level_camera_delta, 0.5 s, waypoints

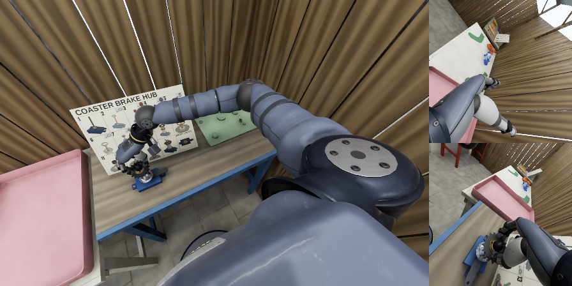R -285 536 272, -2 100 0, -88 -2 -48, 33, tips 15 23 124, 24 71 125, 7 71 126, -10 39 65, -21 39 59. L -610 180 7, -60 -7 80, 75 -40 53, 96, tips 15 12 123, 21 -106 124, 4 -106 125, -13 -107 122, -28 -104 102. Base. Head -36 55. Camera 1519, 0 82 58, 100 0 0

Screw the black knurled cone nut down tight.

R499499499499434500487t500506500i500493500m500491500r500500500l500501499 L499500500 B500500500 E501500
